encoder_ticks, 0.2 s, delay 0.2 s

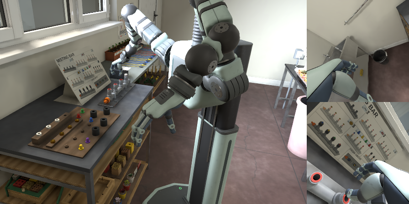R joints 145 46 -85 105 -47 14 -20, 188 -671 133, 0 -2 -100, 64 -77 2, 34, tips 13 16 105, 20 63 105, 5 63 105, -8 34 55. L joints 160 -14 -61 125 -56 -16 -17, 408 352 344, 0 0 -100, -100 0 0, 81, tips 13 10 103, 18 -89 104, 3 -89 105, -11 -90 102. Torso joints 709. Base. Camera 631 789 662, -40 -81 -43, -91 42 5
3695,2571,1080,3241,1512,2203,1824,34,13,16,105,20,63,105,5,63,105,-8,34,55,3869,1889,1348,3469,1408,1869,1849,81,13,10,103,18,-89,104,3,-89,105,-11,-90,102,709,0,0,2048

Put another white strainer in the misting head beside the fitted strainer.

3648,2456,1225,3354,1567,2254,1807,34,13,16,104,20,63,105,5,63,105,-8,34,55,3870,1888,1348,3470,1408,1868,1849,81,13,10,103,18,-89,104,3,-89,105,-11,-90,102,709,0,0,2048
